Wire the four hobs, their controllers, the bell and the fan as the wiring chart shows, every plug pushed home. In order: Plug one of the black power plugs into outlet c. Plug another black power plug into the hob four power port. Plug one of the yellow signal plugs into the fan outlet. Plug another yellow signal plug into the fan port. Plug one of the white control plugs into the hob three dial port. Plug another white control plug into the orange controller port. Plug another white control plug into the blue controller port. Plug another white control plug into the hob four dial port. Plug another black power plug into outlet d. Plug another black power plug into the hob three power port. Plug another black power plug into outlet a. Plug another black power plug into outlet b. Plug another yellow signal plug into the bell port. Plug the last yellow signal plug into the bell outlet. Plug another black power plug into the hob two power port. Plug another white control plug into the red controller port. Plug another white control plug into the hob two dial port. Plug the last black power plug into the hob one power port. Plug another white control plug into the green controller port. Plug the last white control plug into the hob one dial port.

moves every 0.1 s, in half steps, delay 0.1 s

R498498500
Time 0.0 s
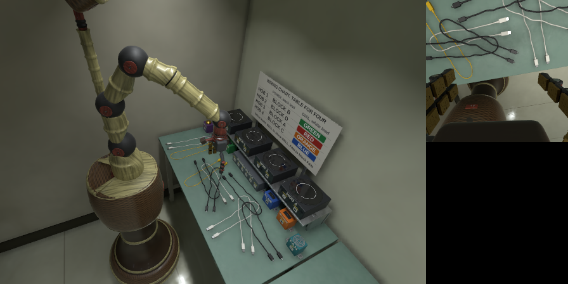C541 R515711450500600500531500405132e429582448

B502495500
R498496498 B506483500
B511469500
B514457499
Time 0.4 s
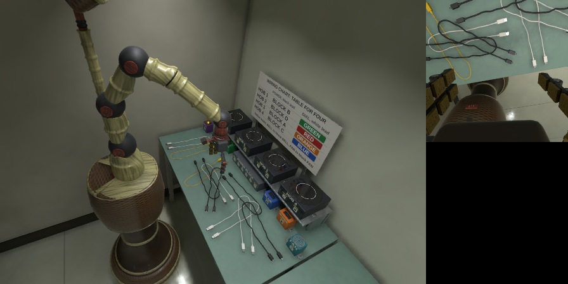C541 R519710445500600499531499405132e433582442

B516452499
B516454499
B513463499
B508477500
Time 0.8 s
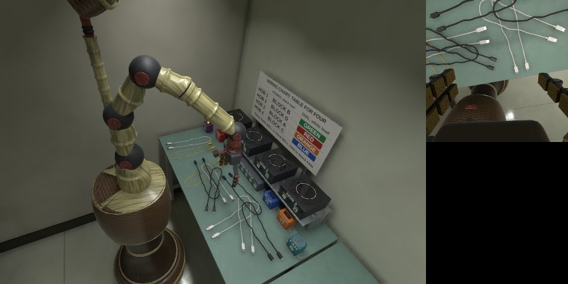C541 R532711426499600501531501405132e445582427

hold
hold
R494496504
hold
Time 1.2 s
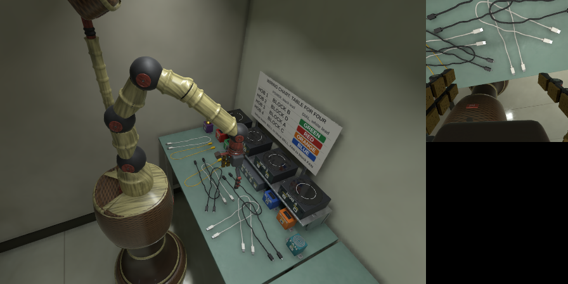C541 R532710427500600500531500405132e445582425

hold
hold
hold
hold
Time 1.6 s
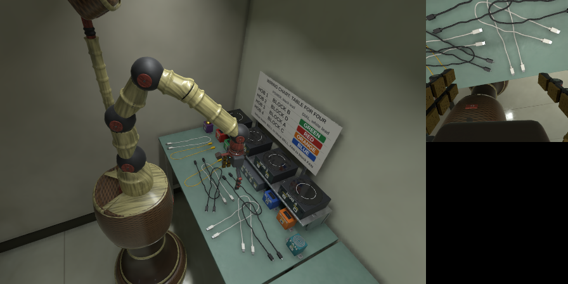C541 R533711426499600500531500405132e446582425

hold
R498488500e508494501
R500474500e508478501
R500456498e506464500
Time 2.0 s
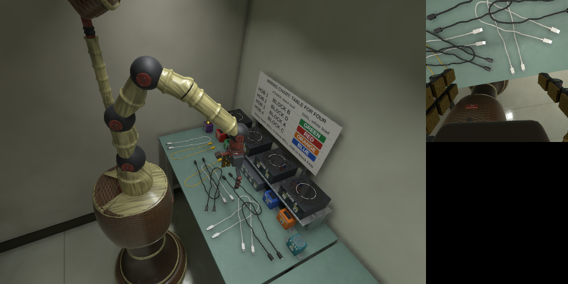C541 R532708426499600500531500405132e446580425

R498446498e502458500
R496448498e502458500
R496452500e506460502
R498458500e510460501
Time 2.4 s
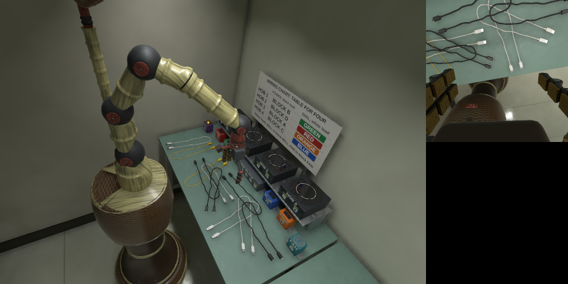C541 R532699426500600500531500405132e445573425

R500468500e516462501
hold
hold
hold
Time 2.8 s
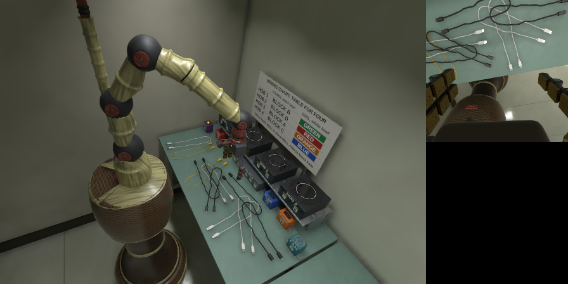C541 R533695426499600500531500405132e446566425

hold
R496494498
R500498496500500500460
R509510489500504500460
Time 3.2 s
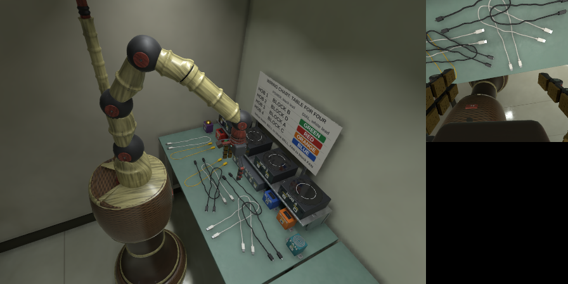C541 R532694426499600500531500405132e446566425

R521524481500508500460
R536542467500514500500
R549554456500522498460
R557566448500528498460
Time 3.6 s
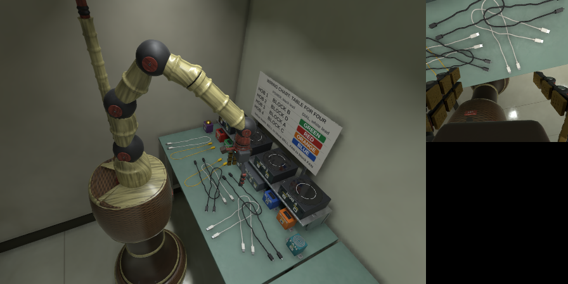C541 R538701421499600500523500403116e453568424

R560570444500534496460
R560570444500538496460
R560568444500542496460
R560566446498544496461
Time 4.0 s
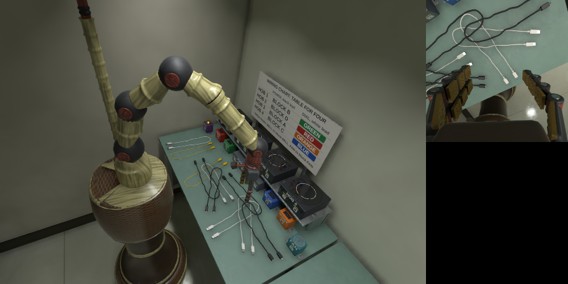C541 R554718408500600501494501400082e474580417

R560566446498546496500
R560566446498546494500
R558564446498546494500
R558562446498548496500
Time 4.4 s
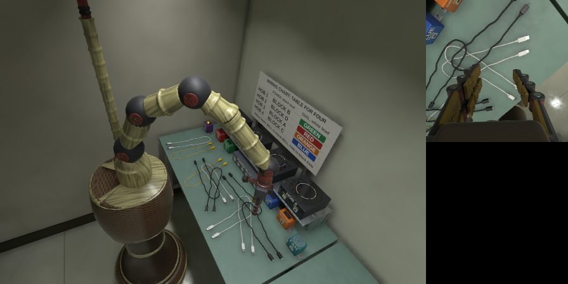C541 R567733397501600500461500408050e489593411

R561562448498548496500
R562562446498546496500
R564562443498544496500
R564562443498542496500
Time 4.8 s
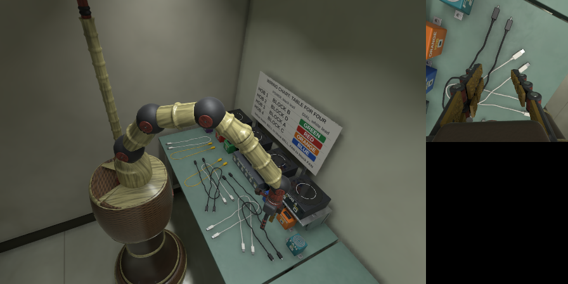C541 R579746386501600498435500424050e499604406

R562564446498540496500
R561564448496538496500
R555566452496532496500
R546560463498524496500
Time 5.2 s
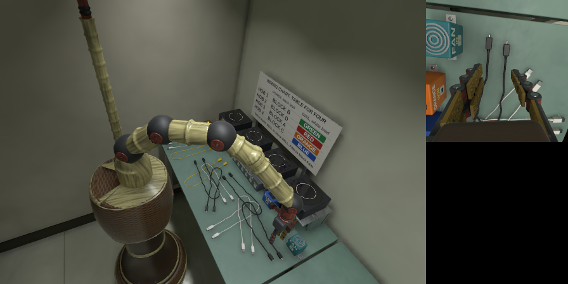C541 R592760375501600497416499445050e510623399

R530554472498518496500
R515540485498510496500
R504526496498506496500
R500508500
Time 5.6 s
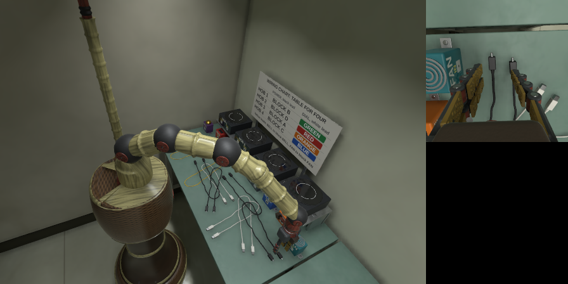C541 R598772369501600496411499455050e516638395

R498500502
hold
hold
hold
hold
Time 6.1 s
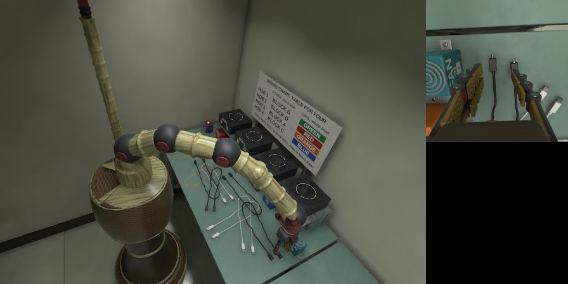C541 R599773369502600495410500456050e516639395

R496494502
R494492502
hold
R496494500
hold
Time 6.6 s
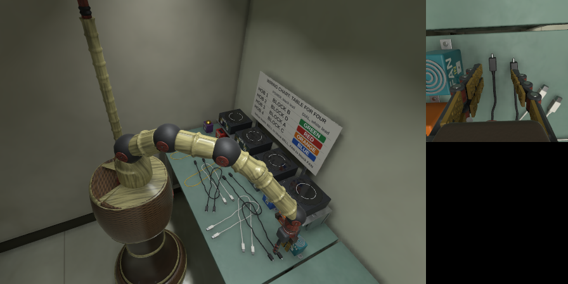C541 R598772369502600495410500456050e516638395

hold
R502514506502500500480
R507532510
R507548510
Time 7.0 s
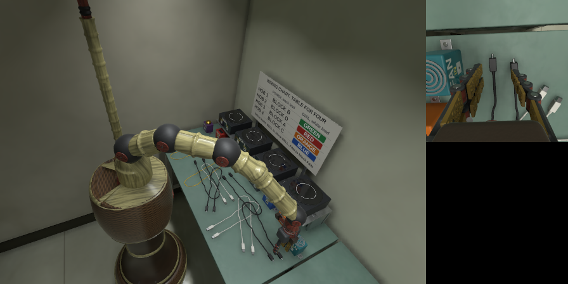C541 R599773370502600496410500456050e516640395

R506548506500498500500
R500540502
R496528500
R496510500
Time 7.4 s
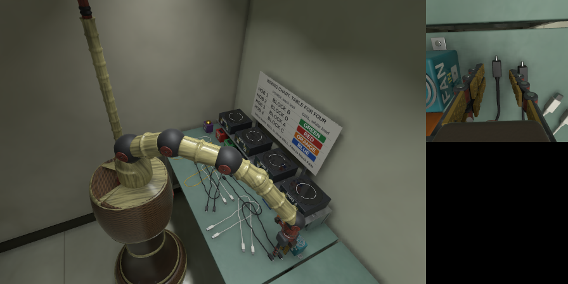C541 R601785371501600496411499455035e519650395

hold
hold
hold
R498496502500500500470
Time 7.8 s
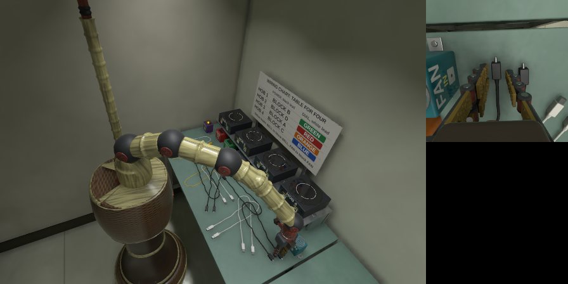C541 R600786371502600496411500455030e519651395

hold
hold
hold
hold
hold
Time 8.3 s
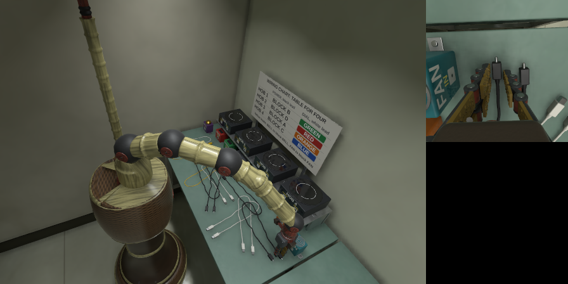C541 R600786371502600497411500455018e519651395

hold
hold
R496494500
R496478502
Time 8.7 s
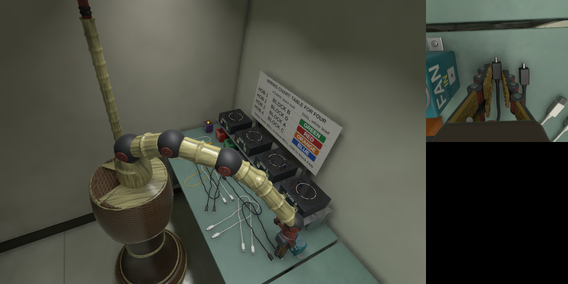C541 R600786371502600496411500455015e519651395

R494454504500496498500
R489424519500490498500
R478406536500484500500
R468398554500478502500
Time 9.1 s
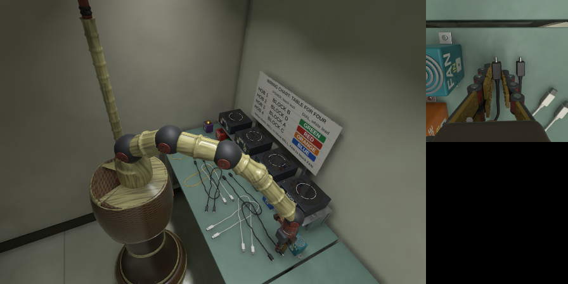C541 R598773374503600496414501449015e516637398

R461400567500474502500
R457410577500470502500
R454420583500466504500
R450430594500464504500
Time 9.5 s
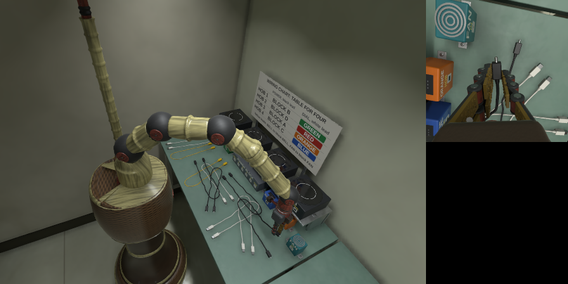C541 R590754390504600496427501432015e508616407

R449440598500462502500
R447452602500460502500
R447462606502460502500
R448474610502458502500
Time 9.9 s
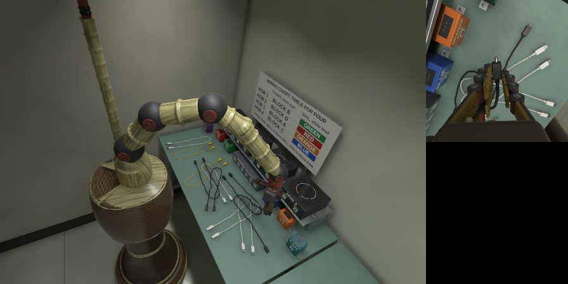C541 R581745408505600497446500416015e501605415

R448488612500458502500
R450498612500458502500
R450508612502458502500
R452518610502456502500
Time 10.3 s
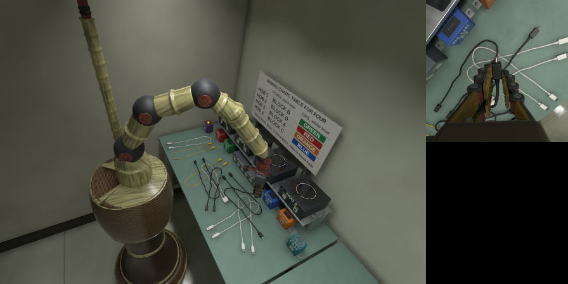C541 R570743431505600498474499403015e494598427

R453528608502458502500
R455540607502460500500
R459548605502460500500
R463556601502462500500
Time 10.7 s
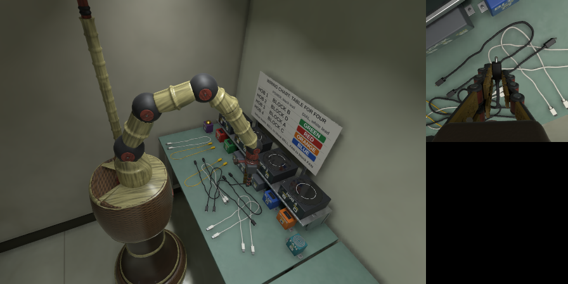C541 R561750454505600500505499400015e492599439

R469564596502464500500
R472574592502468500500
R478578588502470500500
R485578577502474500500
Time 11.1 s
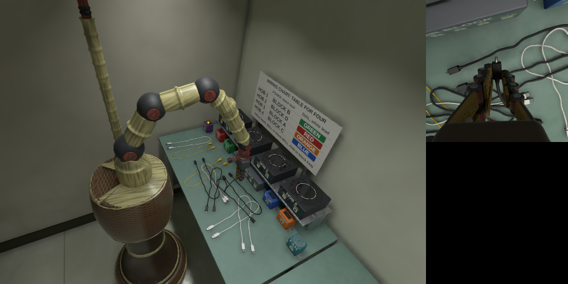C541 R555765475504600501530499404015e495607452

R499572568502480498500
R512556553502486500500
R525536538502490500500
R532516524
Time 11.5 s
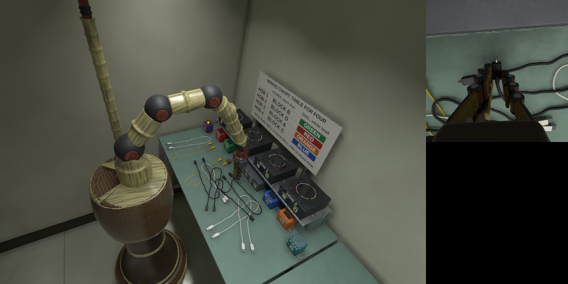C541 R557780489504600501544499410015e501623463

R529502514502498498500
R519496507
hold
hold
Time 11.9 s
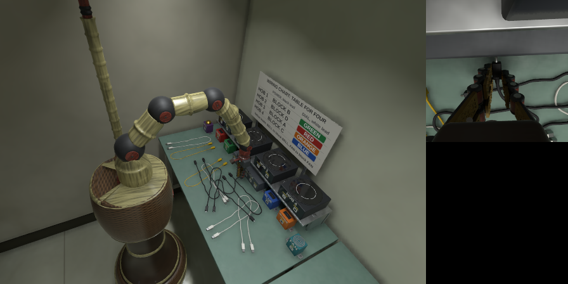C541 R561781491504600502545500410015e502626464

R498496498
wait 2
R500496496
R500496494
hold
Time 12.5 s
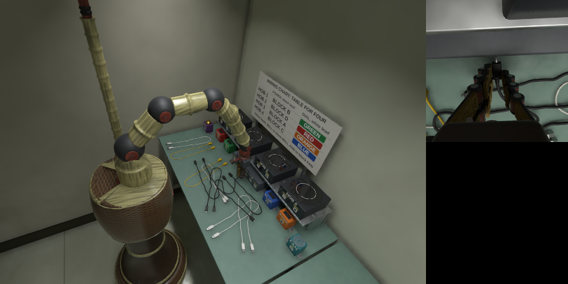C541 R561781491504600502545500410015e502626464

hold
hold
R504496500500500502500
R508494501500500504500
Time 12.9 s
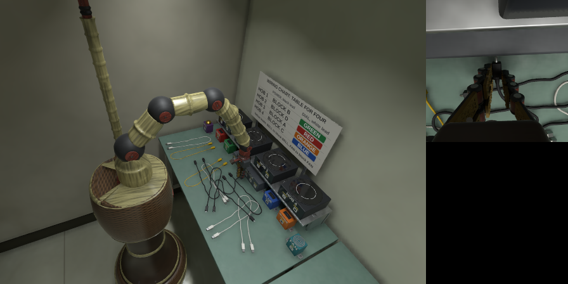C541 R561781491504600502545500411015e503626464

R514494505
R519496507
R514496505
hold
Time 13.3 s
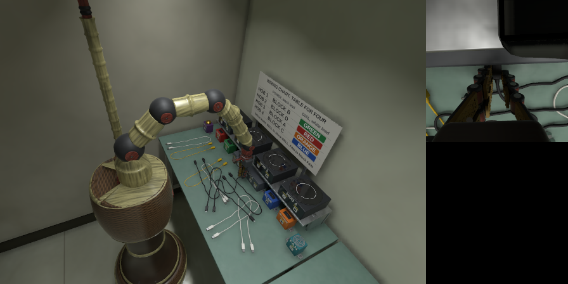C541 R564781492502600501545501411015e504628464

hold
R516496505
R521496509
hold
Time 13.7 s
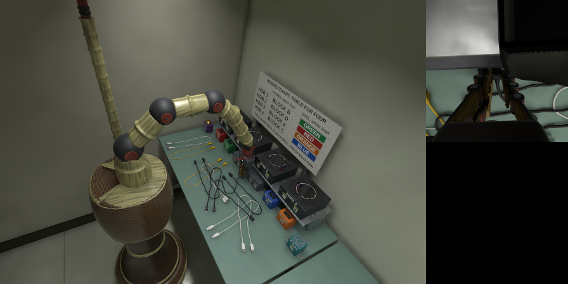C541 R564781493501600501545501411015e504628464

R519496507
hold
hold
R504496500
R496496496
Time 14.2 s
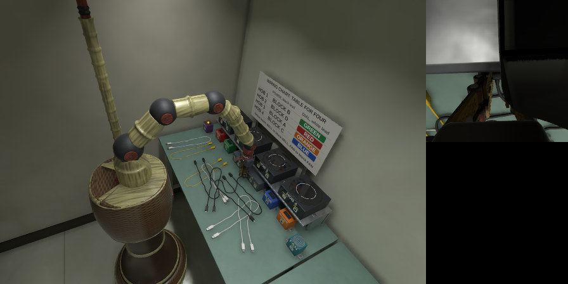C541 R565781493501600501545501411015e505629465

R494496494
hold
hold
R496496494498500500535
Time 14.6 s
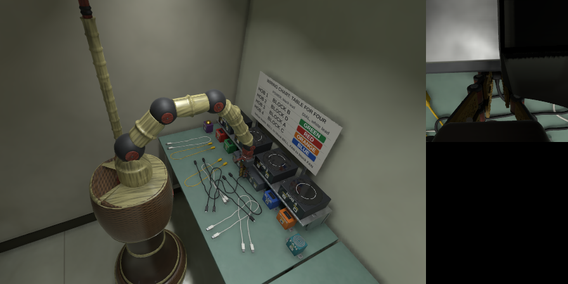C541 R565781493503600502545501411015e504628464

hold
hold
hold
hold
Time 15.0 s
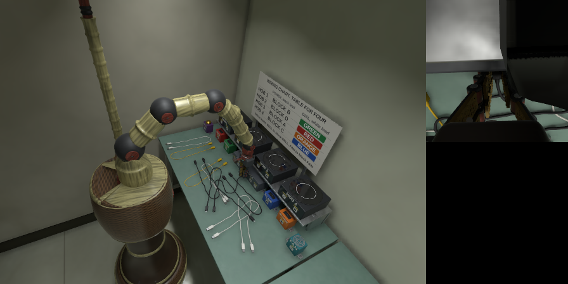C541 R565781493503600501545500411018e504628465

hold
hold
hold
R498496498
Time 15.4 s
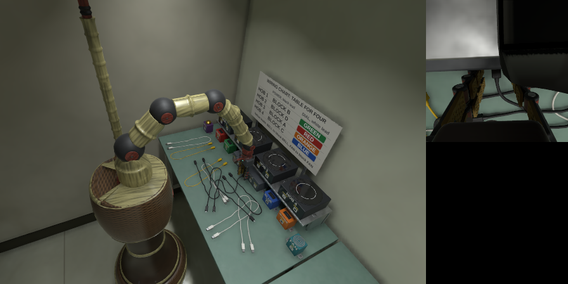C541 R565781493503600501545500411050e504628465

hold
R498488498
R498474498502502500500
R499460488502506500500
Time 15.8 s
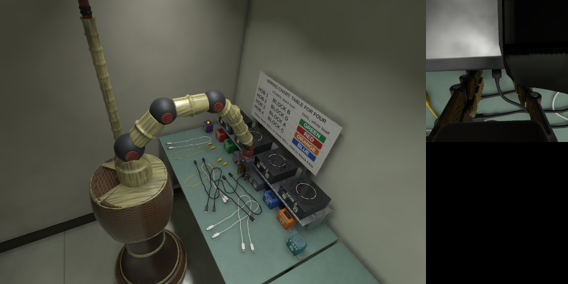C541 R565780493503600501545500410050e503626464

R500454470500512500500
R500456448500522500500
R503458424500534502500
R504464408500544502500
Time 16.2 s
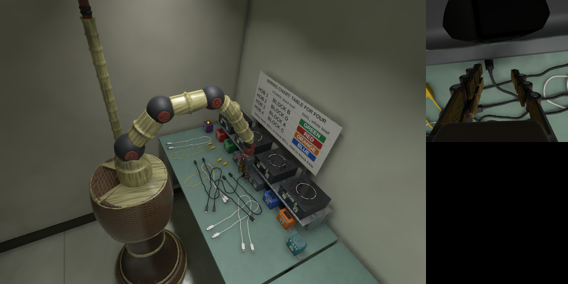C541 R565771485503600501533500406050e502618457

R505470401500550502500
R505476403498552502500
R505480405498556502500
R503486406498558502500
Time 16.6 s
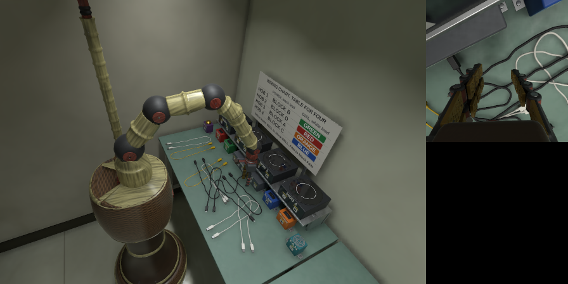C541 R566766467502600501502501400050e502614449

R505490403500558500500
R505494403500556500500
R503500402500554502500
R505506403498552502500
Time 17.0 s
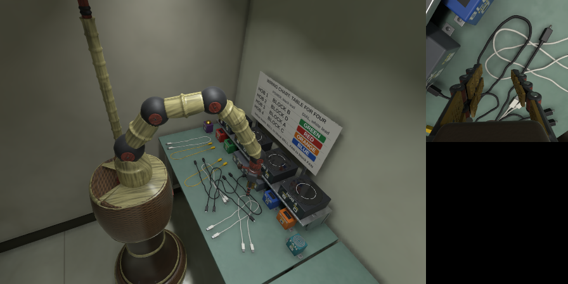C541 R567764445501600500456501410050e503612434

R507512405498548500500
R504516414500540500500
R503520426500530500500
R502522448498520500500
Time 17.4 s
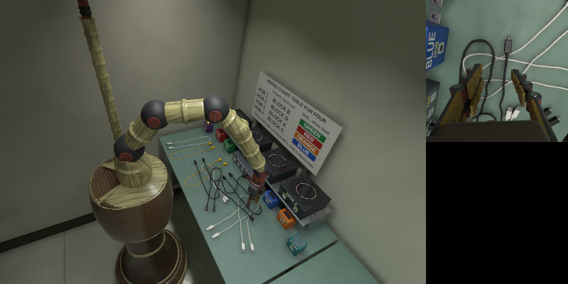C541 R569767427500600500431500428050e505614426

R500524472498512500500
R499516490
R498506498
hold
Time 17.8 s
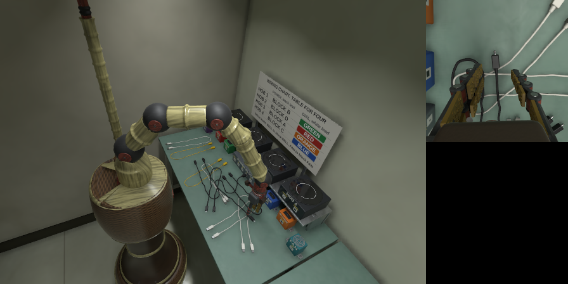C541 R570773420500600500423500436050e507618421

hold
hold
hold
hold
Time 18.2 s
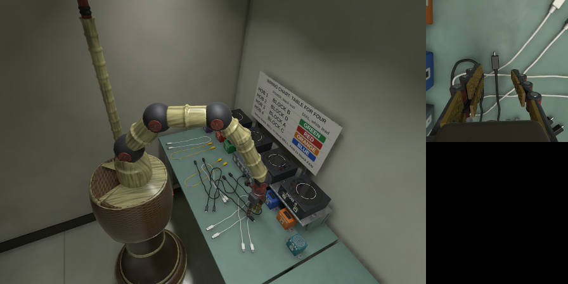C541 R570773419500600500424500435050e507618421

R496496504
R496496506
hold
hold
hold
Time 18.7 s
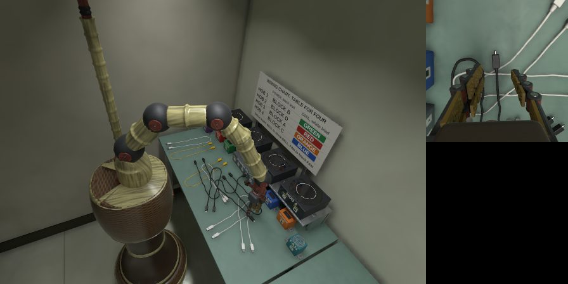C541 R569773420500600500424500435050e507618422

R505504492500500500480
R513514483500498500500
R518526477
R518536477500496500500
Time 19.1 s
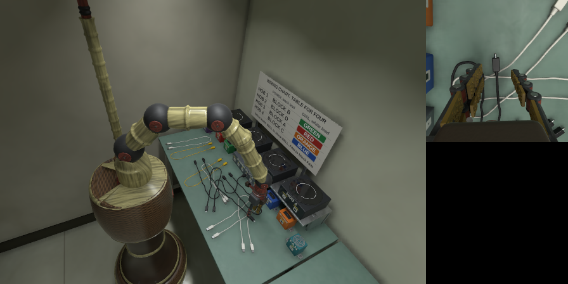C541 R572775418500600500424500435050e509622420

R513540483
R505536492
R500526500
R496518504
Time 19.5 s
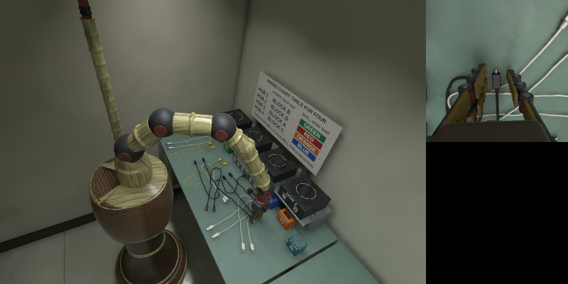C541 R574784415499600500425499434030e513630418

R489508511
R481500517
R478496524
R478496524
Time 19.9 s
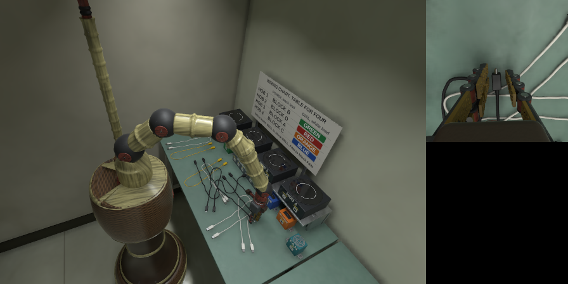C541 R572786417500600500425500434030e512629420

R485496515
hold
hold
hold
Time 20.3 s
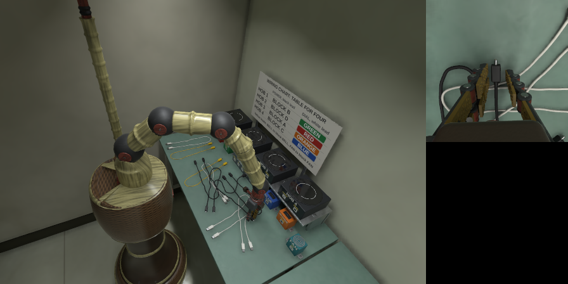C541 R570786420500600500425500434030e512629421

R498496502500502500500
R496496504500506500500
R496496506
R496496506500504498500
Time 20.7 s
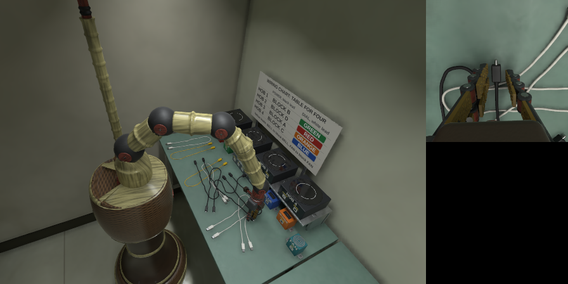C541 R570786420500600500424500435030e512629421

hold
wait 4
R498496500500500500490
R498496500500500500490
R498496500500500500490
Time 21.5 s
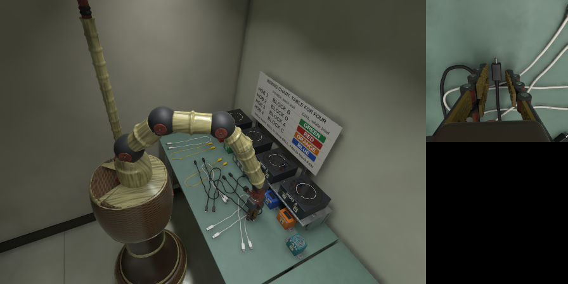C541 R570786420500600500423500437030e512628422

hold
hold
R496496502500500500490
R496496502500500500490
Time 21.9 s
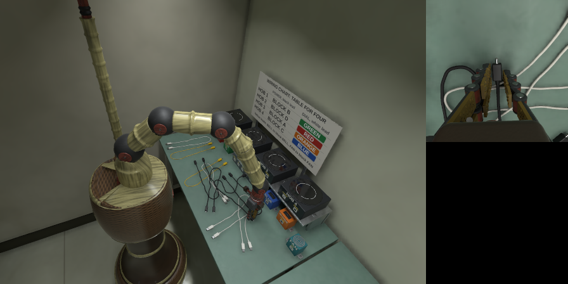C541 R570786420500600500423500437019e512628422

R498496500500500500491
R498496500500500500492
R498496500500500500492
R498496502500500500492
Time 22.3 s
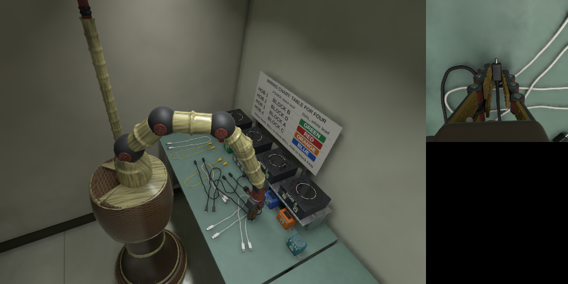C541 R570786420500600500423500437015e512628422

hold
R502492496498500498500
R509484487496500496500
R522474472491500493500
